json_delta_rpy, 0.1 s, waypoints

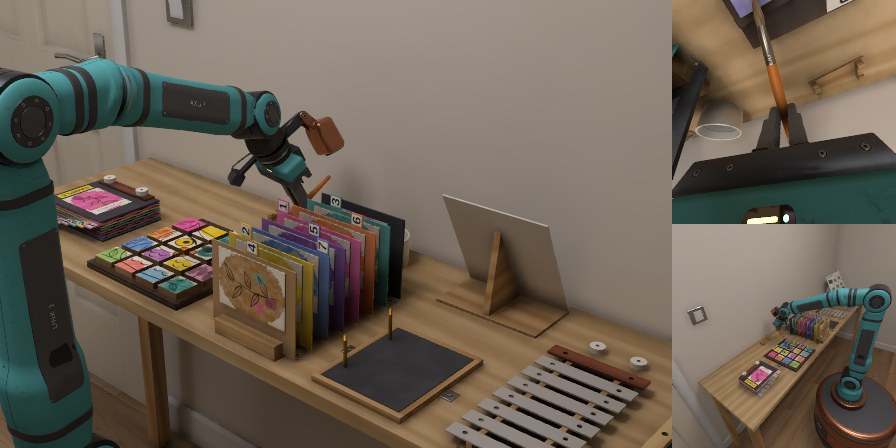R 666 -56 97, 45 -16 -88, 35 94 0, 12. Camera -798 -1003 817, 79 47 -40, 51 -86 0

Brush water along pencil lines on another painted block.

{"arm": {"position": {"x": 1.0, "y": 0.9, "z": 4.5}, "rotation": {"roll": 0.0, "pitch": -0.1, "yaw": 0.0}, "grip": 0.00}}
